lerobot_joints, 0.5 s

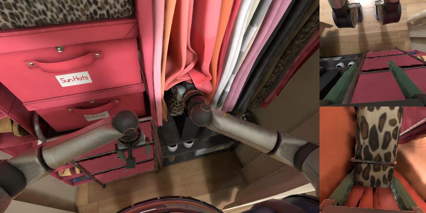R joints 25 42 -50 113 -32 -53 79, 569 -200 459, 99 1 -12, -1 100 0, 70. L joints 50 16 -77 101 52 -97 78, 347 16 291, 0 0 -100, 0 100 0, 80. Torso joints 294. Camera 114 -17 867, 60 -15 -79, -24 -97 0
{"right_j1.pos": 24.7, "right_j2.pos": 42.2, "right_j3.pos": -50.4, "right_j4.pos": 113.4, "right_j5.pos": -32.4, "right_j6.pos": -53.3, "right_j7.pos": 78.8, "right_grip.pos": 87, "left_j1.pos": 50.2, "left_j2.pos": 15.5, "left_j3.pos": -77.4, "left_j4.pos": 100.6, "left_j5.pos": 52.4, "left_j6.pos": -96.5, "left_j7.pos": 78.5, "left_grip.pos": 100, "t1.pos": 293.6}

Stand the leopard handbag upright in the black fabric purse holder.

{"right_j1.pos": 20.3, "right_j2.pos": 54.8, "right_j3.pos": -44.3, "right_j4.pos": 111.7, "right_j5.pos": -33.3, "right_j6.pos": -42.6, "right_j7.pos": 89.4, "right_grip.pos": 75, "left_j1.pos": 50.2, "left_j2.pos": 15.5, "left_j3.pos": -77.4, "left_j4.pos": 100.6, "left_j5.pos": 52.3, "left_j6.pos": -96.5, "left_j7.pos": 78.5, "left_grip.pos": 100, "t1.pos": 294.2}
